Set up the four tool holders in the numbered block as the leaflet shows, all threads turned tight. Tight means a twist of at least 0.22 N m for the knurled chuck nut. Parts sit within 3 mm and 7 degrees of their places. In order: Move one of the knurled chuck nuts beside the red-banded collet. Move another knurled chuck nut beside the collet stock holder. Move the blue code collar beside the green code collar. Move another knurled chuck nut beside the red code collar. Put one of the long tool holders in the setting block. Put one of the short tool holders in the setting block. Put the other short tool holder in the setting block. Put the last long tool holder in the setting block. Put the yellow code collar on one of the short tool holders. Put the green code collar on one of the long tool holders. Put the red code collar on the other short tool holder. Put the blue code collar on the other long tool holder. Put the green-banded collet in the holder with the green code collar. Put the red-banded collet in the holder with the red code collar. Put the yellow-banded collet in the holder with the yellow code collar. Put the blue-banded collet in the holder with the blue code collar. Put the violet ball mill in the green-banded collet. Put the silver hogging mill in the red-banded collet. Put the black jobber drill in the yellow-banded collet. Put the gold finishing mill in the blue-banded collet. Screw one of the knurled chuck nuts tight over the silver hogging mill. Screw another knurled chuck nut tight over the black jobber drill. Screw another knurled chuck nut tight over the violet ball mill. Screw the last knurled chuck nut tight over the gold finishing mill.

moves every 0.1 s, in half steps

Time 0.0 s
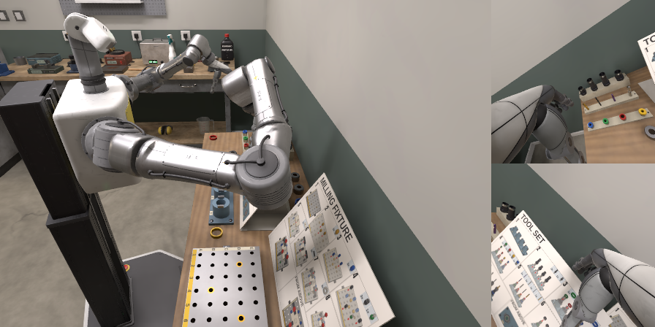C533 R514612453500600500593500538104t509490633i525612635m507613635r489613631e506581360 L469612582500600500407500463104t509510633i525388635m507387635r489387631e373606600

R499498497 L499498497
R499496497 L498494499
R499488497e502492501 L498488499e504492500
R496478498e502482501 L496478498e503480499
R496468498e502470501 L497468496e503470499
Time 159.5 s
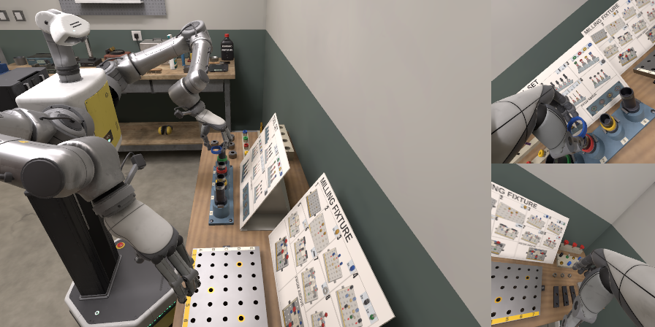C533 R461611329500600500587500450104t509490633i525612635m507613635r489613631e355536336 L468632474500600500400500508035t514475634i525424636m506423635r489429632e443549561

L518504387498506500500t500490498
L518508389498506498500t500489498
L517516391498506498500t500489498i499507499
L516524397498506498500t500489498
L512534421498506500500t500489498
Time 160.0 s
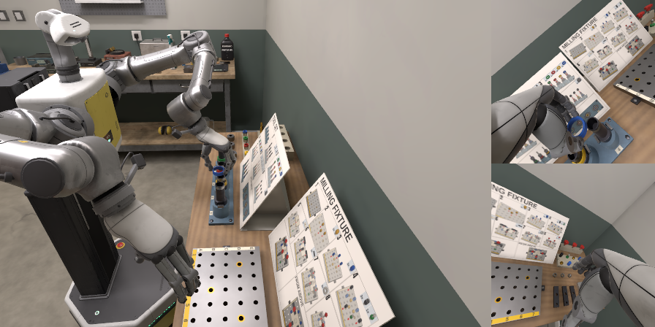C533 R461611329500600500587500450104t509490633i525612635m507613635r489613631e355536336 L473637446500600501401499513035t514475634i526424636m506423635r489429632e450555533

L507534450t500490498
L503522480498502498500t500490498
L500508498t500490498
Lt500489498
Lt500491498i499506498
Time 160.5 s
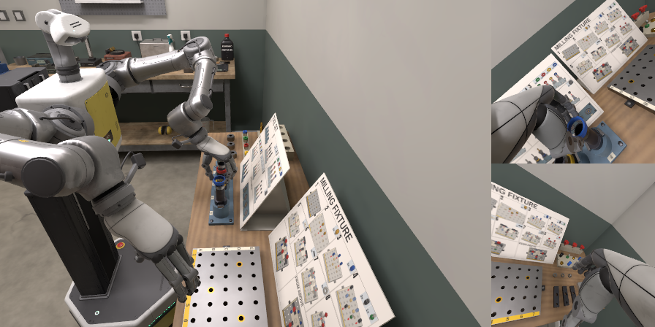C533 R461611330500600500587500450104t509490633i525612635m507613635r489613631e355536336 L474641441500600500401500515035t514475634i526424636m506423635r489429632e451559527

L498500502498500500500t500493499i499505499m500503500
L499508504t500493499
L499518506t500493499
L499526506t500492499
L497530504
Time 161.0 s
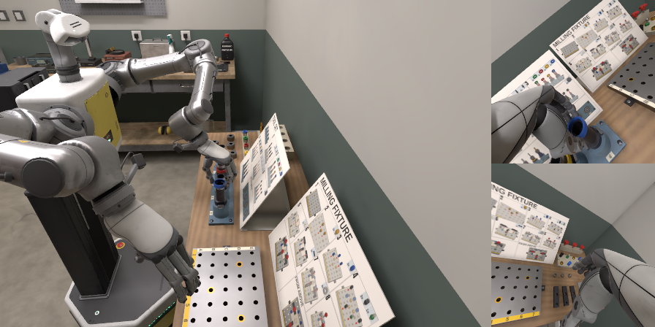C533 R461611329500600500587500450104t509490633i525612635m507613635r489613631e355536336 L474646442500600500401500515036t514476634i526424636m506424636r489429632e452561527

L498540502
L498552502
L498556502
L498552502
L498534502
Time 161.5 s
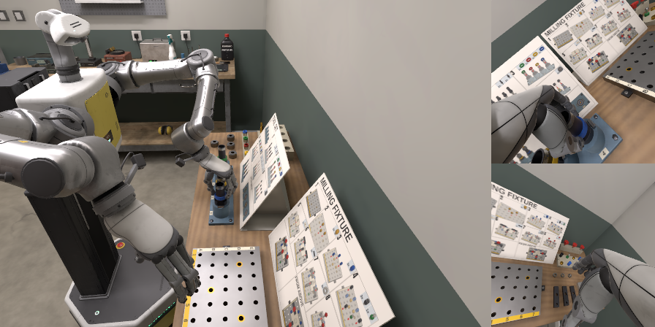C533 R461611329500600500587500450104t509490633i525612635m507613635r489613631e355536336 L474659441500600500401500515036t514476634i526424636m506424636r489429632e453570525

L498516502
L498504502
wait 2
Lt500496499i500503499m500501499
L498498502500498500500t500499500i500501500m500501500
Lt500501500i500499500m500499500r500499500
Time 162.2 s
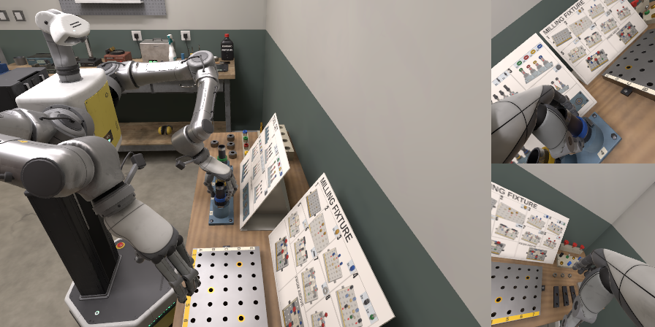C533 R461611329500600500587500450104t509490633i525612635m507613635r489613631e355536336 L474660441500600500401500514037t514476634i526423636m506423635r489429632e453571524

hold
Lt500501500i500499500m500498500r500498500
Lt500501500i500498500r500498500
L497496504t499505500i500495500m500495500r500494500
L498488502t499504500i499495500m500495500r500491500
L498466502r500491500
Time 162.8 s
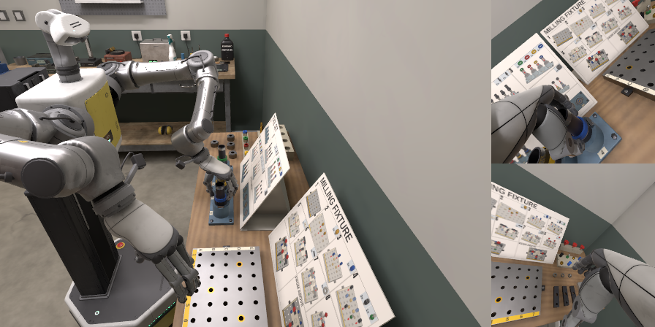C533 R461611329500600500587500450104t509490633i525612635m507613635r489613631e355536336 L474659441500600500401500514047t513481634i526418636m506418636r489422632e453571524

L498444502
L498428502
L499424504
L504440523
L510460544500498500500
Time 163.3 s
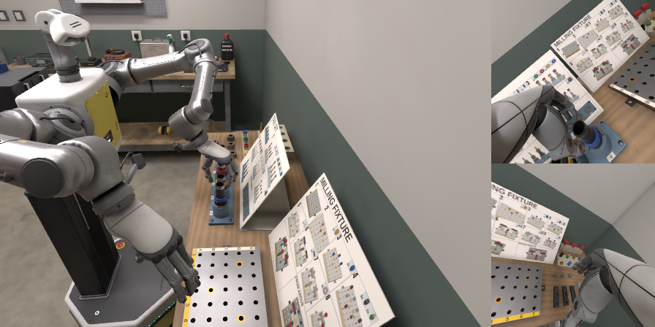C533 R461611329500600500587500450104t509490633i525612635m507613635r489613631e355536336 L474643443500600500401500514048t513482634i525417636m506417636r489417632e452560529

L519476576500496500500
L523486600500496500500
L524496614500494500500
L524500616500494500500
L524504616500494500500
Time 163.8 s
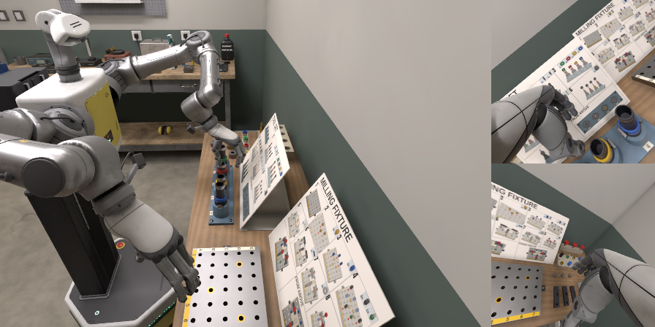C533 R461611330500600500587500450104t509490633i525612635m507613635r489613631e355536336 L481640468501600499400501510048t513482634i525417636m506417636r489417632e449557552

L523506614
L521508613502496500500
L519510613502494500500
L518512615500494500500
L516514617500494500500e455504581
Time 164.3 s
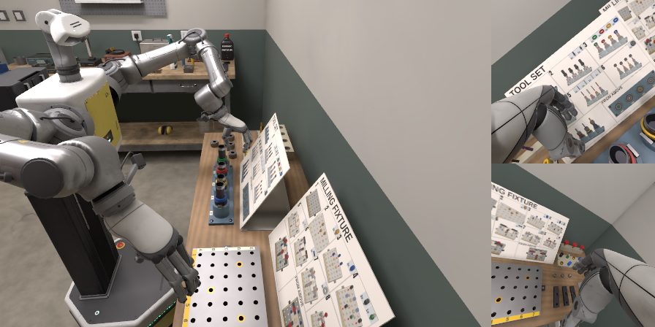C533 R461611329500600500587500450104t509490633i525612635m507613635r489613631e355536336 L487643497501600499400501505048t513482634i525417636m506417636r489417632e439559577

L516514617500494500500
L514516614500494500500
L512518614500494500500
L512520616502494500500
L512520616502494500500
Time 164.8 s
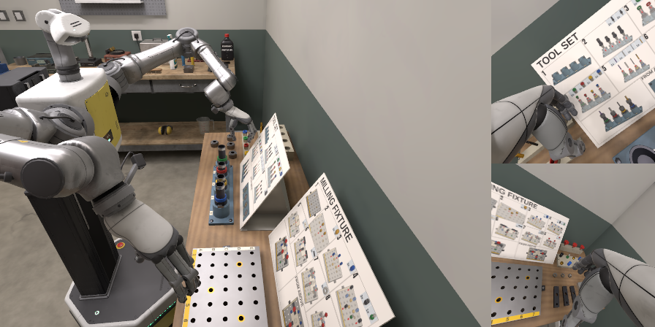C533 R461611329500600500587500450104t509490633i525612635m507613635r489613631e355536336 L492648527500600500400500500048t513482634i525417636m506417636r489417632e426561597

L508522613500494500500
L506524613e449510546
L506526615500496500500
L506528615500494500500
L502532612500494500500
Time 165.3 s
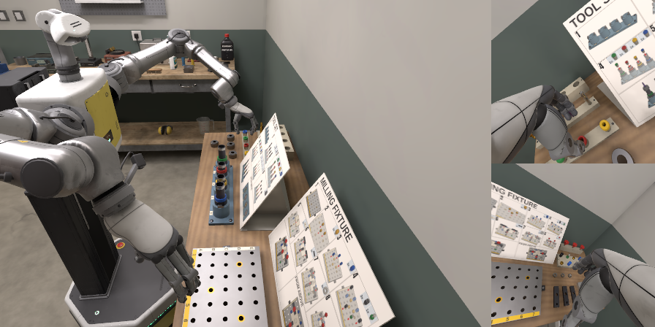C533 R461611329500600500587500450104t509490633i525612635m507613635r489613631e355536336 L494655557500600499400500496048t513482634i525417636m506417636r489417632e412564609

L501538608500494500500
L500542602500494498500
L498544579
L497540552500498500500
L498524524500498500500
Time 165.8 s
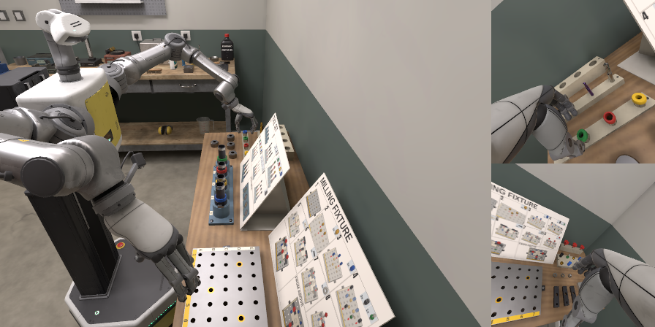C533 R461611330500600500587500450104t509490633i525612635m507613635r489613631e355536336 L495666579500600499400500492049t513482634i525417636m506417636r489417632e405570615

Le505498497
L498498500
hold
L498502500t501496500i500503500m500503500r500502500
L498516502t501493500i500506500m500506500r500506500
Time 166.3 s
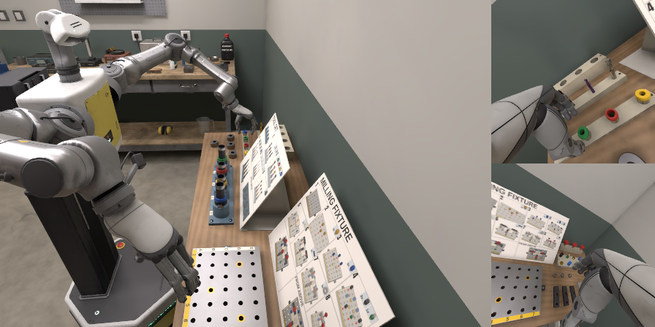C533 R461611329500600500587500450104t509490633i525612635m507613635r489613631e355536336 L495667580500600499400500492048t513481634i525417636m506417636r489417632e406570615

L498530502t502490500i500509500m500509500r500509500
L498534502t502490500i500510500m500510500r500510500
L498532502t502489500i500511500m500511500r500511500
L498522502t502490500i500511499m500511499r500511500
L498510500t500501500i500507499m500506499r500506500
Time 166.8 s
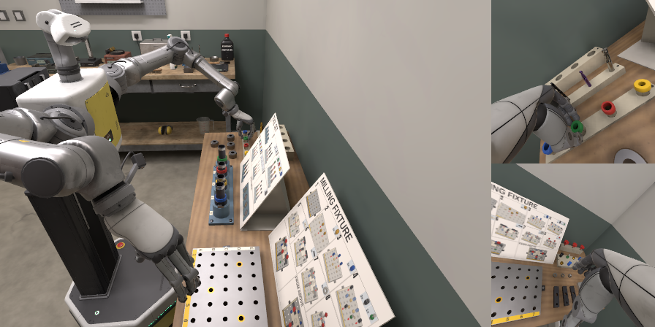C533 R461611330500600500587500450104t509490633i525612635m507613635r489613631e355536336 L495675580500600499400500492019t516467635i525432636m506433636r489433632e408574614

L498504500t500499499i500502499m500501499r500505500
Lt501493498i499503499r500504500
Lt502487497i499504499
Lt501486496i499506498m500502499
L498496500t501488497i499507498
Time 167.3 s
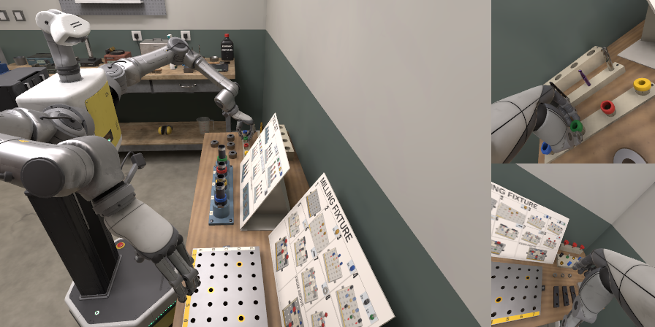C533 R461611330500600500587500450104t509490633i525612635m507613635r489613631e355536336 L495675580500600499400500492017t516466634i525432636m506433635r489439632e408574614

L496476497t501489497i499508498m500503499
L495454491t501490497
L488440465t501490497i499509497
L479436437t501490497
L472436416t501489497
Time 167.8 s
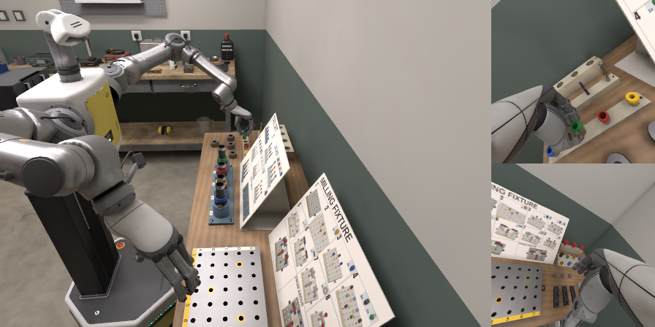C533 R461611330500600500587500450104t509490633i525612635m507613635r489613631e355536336 L493665573501600499400501492017t516466634i525432636m506434635r489439632e406569614

L470440407t501489497e517468483
L468444403t501489497e524470478
L467448401t501489497e531472473
L465448400t501489497
L467448401t501489497
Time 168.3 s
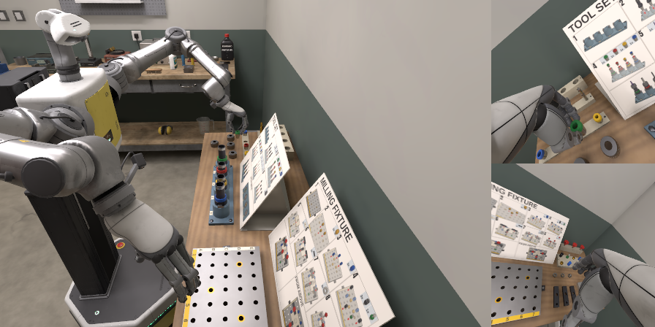C533 R461611330500600500587500450104t509490633i525612635m507613635r489613631e356536336 L485652551501600500400501491017t516466634i525432635m506434635r489439632e411561609

L465450400t501489497
L465452400t501489497
L465454400t501489497m500502500
L465456400t501489497e554470436
L465460402t501489497e555472429
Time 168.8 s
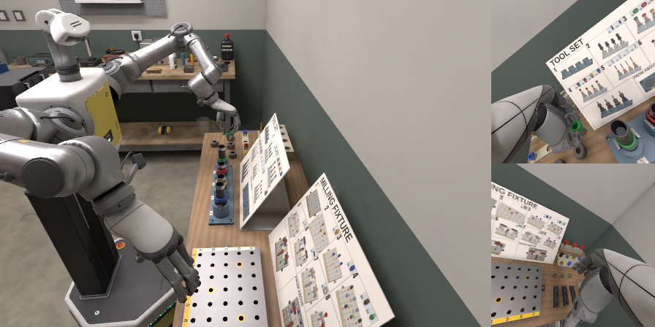C533 R461611329500600500587500450104t509490633i525612635m507613635r489613631e356536336 L476638522500600500400500491017t516466634i525432635m506434635r489439632e423554597

L465470411t501489497e551476432
L473490434500500500500t501489497
L483506460t501489497
L491508484t501489497
Lt501489497m500503499
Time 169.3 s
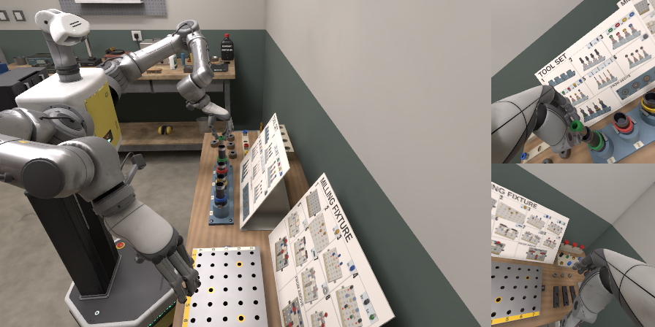C533 R461611329500600500587500450104t509490633i525612635m507613635r489613631e355536336 L470636507501600500400501491017t516466634i525432635m506434636r489439632e432552585

hold
hold
L497514504
L499528506
L497534506
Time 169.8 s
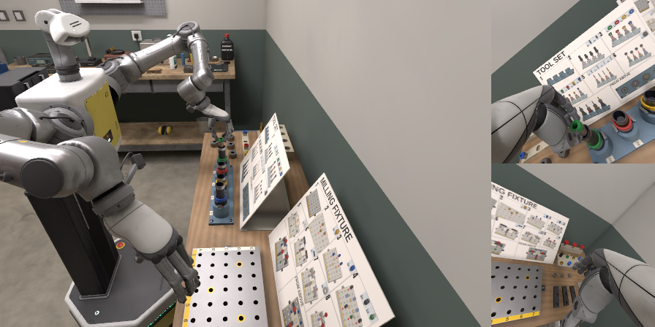C533 R461611329500600500587500450104t509490633i525612635m507613635r489613631e355536336 L470639507500600500400500492017t516466634i525432635m507434636r489439632e433554585

L497530504
L498522502
L498510502
L498504502
hold
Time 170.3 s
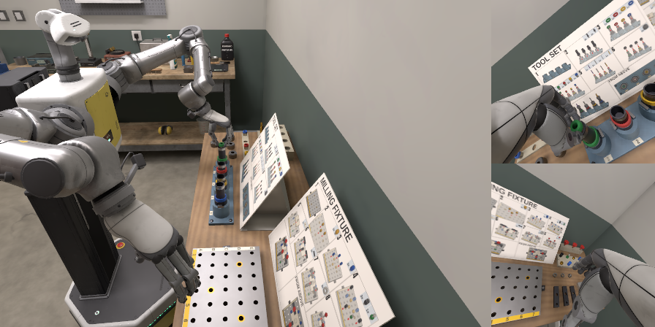C533 R461611329500600500587500450104t509490633i525612635m507613635r489613631e355536336 L470644507500600500400500492017t516466634i525433635m507434635r489439632e434557584

hold
Lt501492498i499506499m500502500
L498500502500498500500t500497500i500502500m500501500
Lt500501500i500499500m500499500
Lr500499500
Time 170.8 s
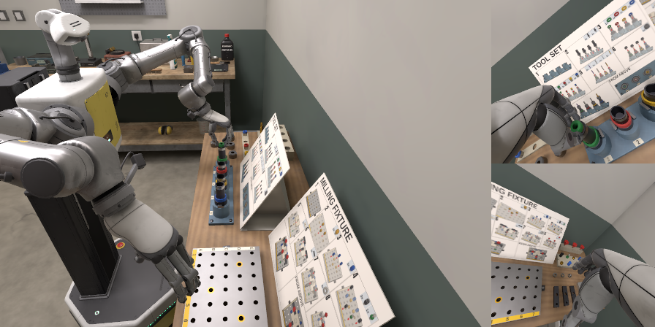C533 R461611329500600500587500450104t509490633i525612635m507613635r489613631e355536336 L470644507501600500400501491018t516467634i526432636m507434635r489439632e435557584

Lt500500499m500498500r500498500
Lt500501500i500499500
L498496502t500503500i500497500m500495501r500496500
L498490502t499506500i500494500m500490501r500492500
L499484506t499509500i500491500m500487500r500490499
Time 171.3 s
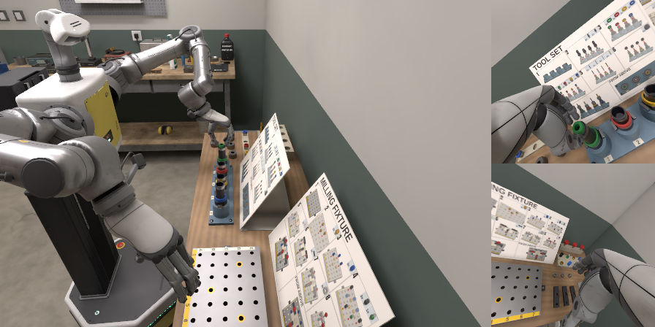C533 R461611329500600500587500450104t509490633i525612635m507613635r489613631e355536336 L470643507500600500400501491030t515472634i526427636m507426636r489432632e434557584

L500482512t498510500i499490500m500489500r500486500
L506490534i499492500m500493500r500488500
L514502557r500490500
L523514579
L528522592500502500500
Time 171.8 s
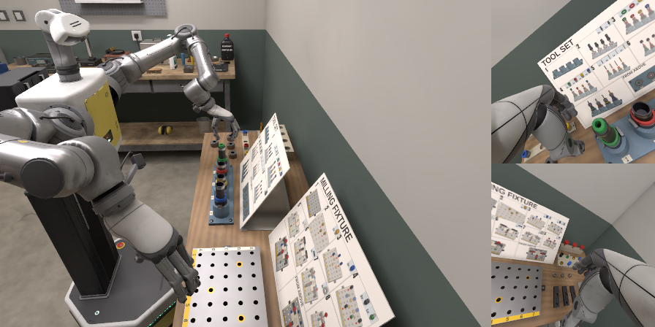C533 R461611329500600500587500450104t509490633i525612635m507613635r489613631e355536336 L473643518500600500400500491047t513481634i525417636m507417635r489417631e427557593

L534528597
L536530596500502500500e453514549
L537530592
L539532588
L544536587
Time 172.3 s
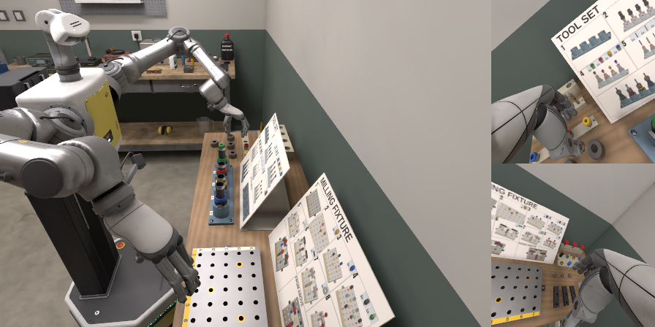C533 R461611329500600500587500450104t509490633i525612635m507613635r489613631e355536336 L485652544500600500400500492048t513481634i525417636m507417636r489416631e416561606

L544542585500502500500
L545546579
L542550570
L530550548498500498500
L518544526
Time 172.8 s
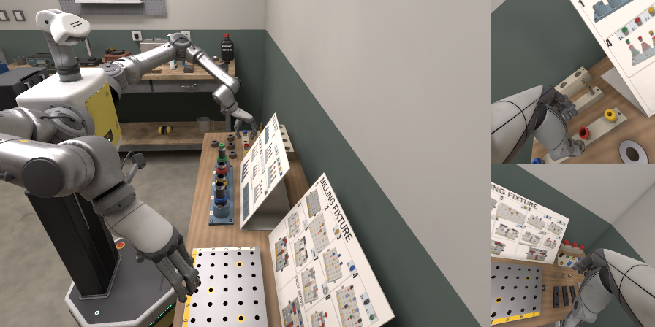C533 R461611330500600500587500450104t509490633i525612635m507613635r489613631e355536336 L495664560499600500400499494048t513481634i525417636m507417636r489416631e414569609

L506524509500502498500
L500508500
hold
L498498500
L498500502t501497500i500503500m500502500r500502500
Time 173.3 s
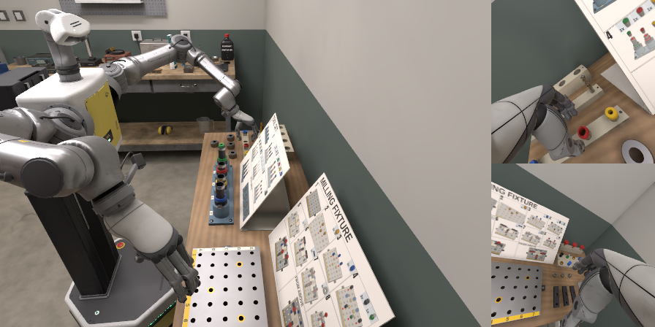C533 R461611329500600500587500450104t509490633i525612635m507613635r489613631e355536336 L496667561500600500400500494047t513481634i525417636m507417636r489416631e414571609

L498514500t501493500i500506500m500506500r500505500
L498530500t502490500i500509500m500509500r500508500e514514492
L498536500t502489500i500510500m500510500r500510500
L498532500t502490500i500511500m500511500r500511500
L496520499t502490501i500511500m500511500r500511500
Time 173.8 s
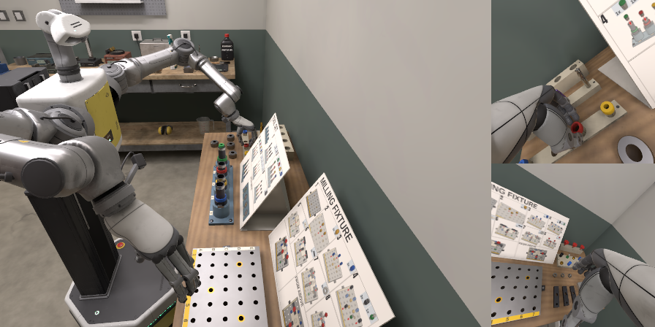C533 R461611329500600500587500450104t509490633i525612635m507613635r489613631e355536336 L496674561500600500400500495020t516468634i525431636m507431636r489430631e417574608

L496510501t500501500i500506500m500506500r500505500
Lt500498499i500502499m500500499r500505500
L498504502t501492497i499503498m500500499r500505500
Lt501487496i499505498m500501499
Lt501487496i499506498m500503499
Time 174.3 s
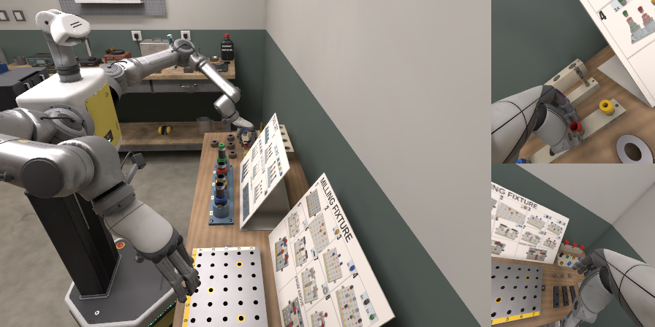C533 R461611329500600500587500450104t509490633i525612635m507613635r489613631e355536336 L496675561500600500400500494018t516467634i525433636m507432635r489438631e417575608

L498496502t501488497i499507498
L498476500t501489497i499508498m500504499
L499454494t501489498
L501438472t501489497
L501430447
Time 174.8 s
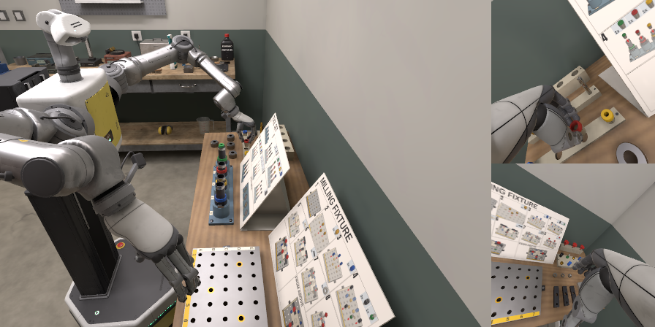C533 R461611330500600500587500450104t509490633i525612635m507613635r489613631e355536336 L496666557500600500400500494018t516467634i525433636m507433636r489439631e416571608

L501432427
L499440414500498500500e535470465
L494448408e540472458
L488450405e540474456
L482454405e541478452
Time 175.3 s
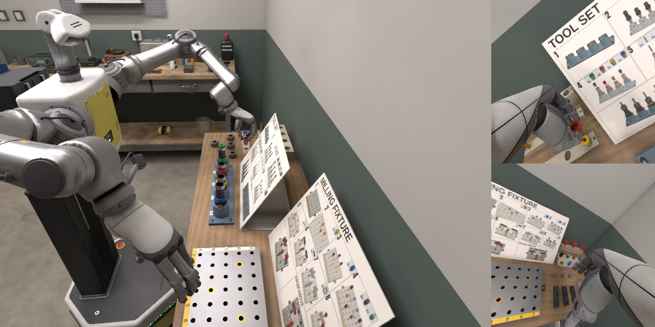C533 R461611329500600500587500450104t509490633i525612635m507613635r489613631e355536336 L495651534500600500400500493018t516466634i525433636m507433636r489439631e424563599

L478458405e541480450
L474462406t501489497e540480448
L468466405e540480444
L464468406e539480440
L460472408
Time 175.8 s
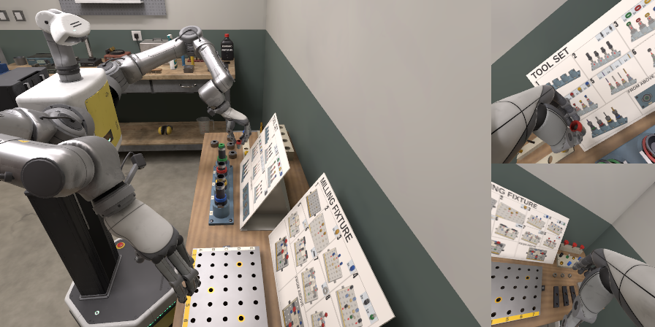C533 R461611329500600500587500450104t509490633i525612635m507613635r489613631e355536336 L487643509500600500400500493018t516466634i525433636m507433636r489439631e434557585

L453476410
L449482412
L444492417t501489497
L446502427t501489497
L456514448t501489497
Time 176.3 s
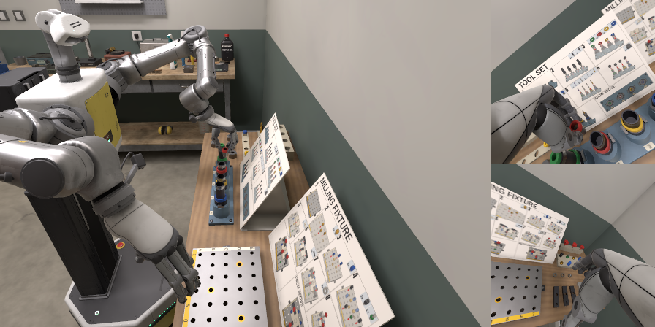C533 R461611329500600500587500450104t509490633i525612635m507613635r489613631e355536336 L474641488500600500400500494018t516466634i525433636m507433636r489439631e443555568

L471522470t501489497
L484516489t501489497
Lt501489497
Lt501489497
L498498502t501489497
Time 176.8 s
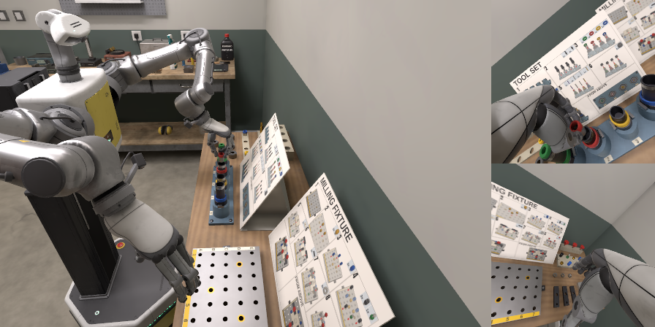C533 R461611330500600500587500450104t509490633i525612635m507613635r489613631e355536336 L471644485500600500400500494018t516466634i525433636m507433636r489439631e445557563

L498502502t501489497
L498514502t501489497
L497526504t501489497
L497530504t501489497m500504498
L497530504t501489497
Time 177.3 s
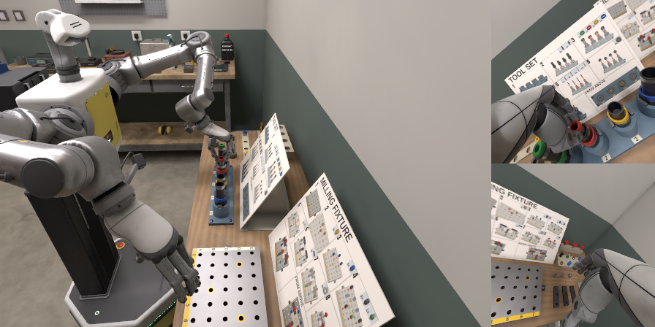C533 R461611329500600500587500450104t509490633i525612635m507613635r489613631e355536336 L471649485500600500400500494017t516466634i525433636m507433636r489439631e446560562

L496522501t501489497
L496512501t501489497
Lt500493498i499506498m500503499
L498500502t500493498
Lt500493498
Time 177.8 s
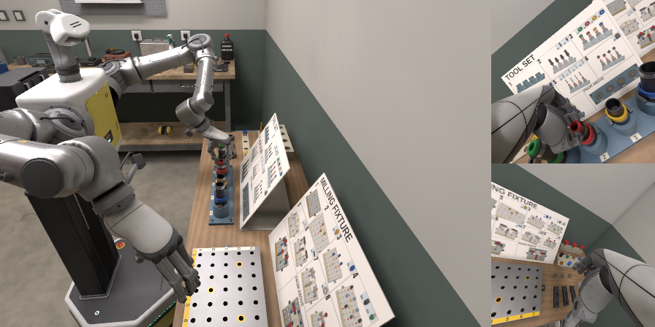C533 R461611329500600500587500450104t509490633i525612635m507613635r489613631e355536336 L471652485500600500400500494018t516467634i525433636m507433635r489439631e447562562

Lt501492498m500502499
Lt500494499i500504499
Lt500498500i500501500m500501500
L498500502500498500500t500501500i500499500m500499500
Lr500499500
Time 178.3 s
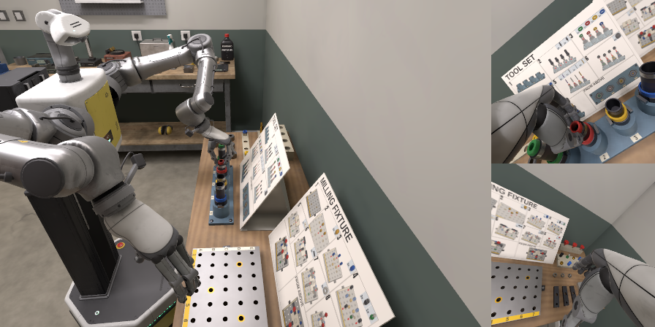C533 R461611329500600500587500450104t509490633i525612635m507613635r489613631e355536336 L471652485500600500400500493020t515469635i525432636m507433635r489439631e447562562

Li500499500r500498500
Lt500501500i500499500m500498501
L498498502t500503500i500497500m500495501r500496500
L498494502t499506500i500493500m500490501r500491500
L497488504t499508500i500490500m500485501r500490500
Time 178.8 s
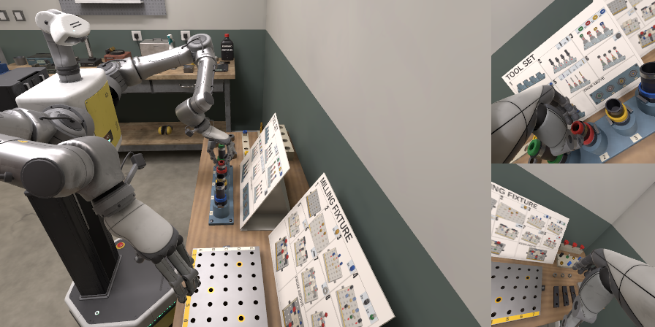C533 R461611329500600500587500450104t509490633i525612635m507613635r489613631e355536336 L471651485500600500400500493028t515472634i525428636m507428635r489433631e447562562

L501472508498498500500t498510500i500489500m500487500r500486500
L503454517t499507500m500493500r500488500
L513438541500496500500m500499500r500491500
L522434569500492500500
L531448591500490500500e450464574
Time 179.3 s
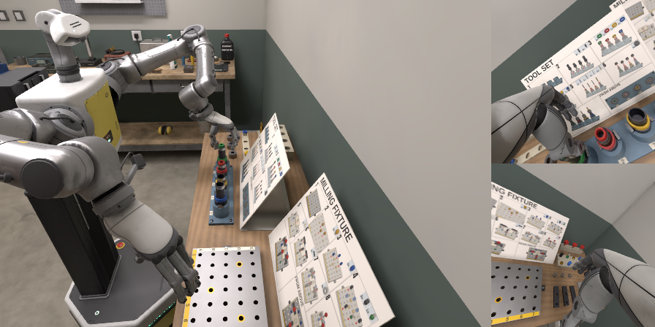C533 R461611329500600500587500450104t509490633i525612635m507613635r489613631e355536336 L475638495500600500401500488048t513481634i525417636m507417636r489417631e441554571

L537468602500490500500
L542494605500490500500
L543516603500492500500
L541536599502492500500
L540548592500490498500
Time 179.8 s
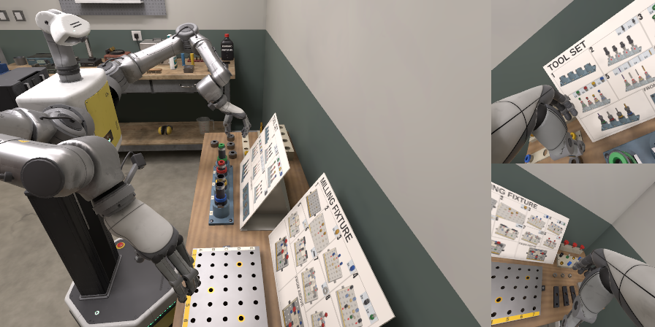C533 R461611329500600500587500450104t509490633i525612635m507613635r489613631e355536336 L487641522500600500402500480048t513481634i525417636m507417636r489417631e430555590

L540562586500490498500
L534572581500490500500
L532580571500492500500
L528582562500492498500e507548507
L519574544500494498500e510538500
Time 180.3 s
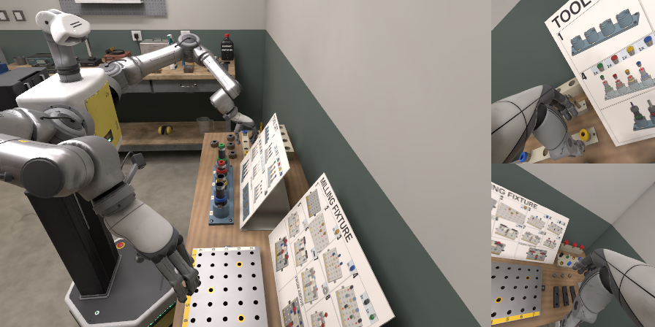C533 R461611330500600500587500450104t509490633i525612635m507613635r489613631e355536336 L495659539499600500404499473048t513481634i525417636m507417636r489417631e428567597

L510558526500494498500e511534498
L502532511
L499510504
hold
hold
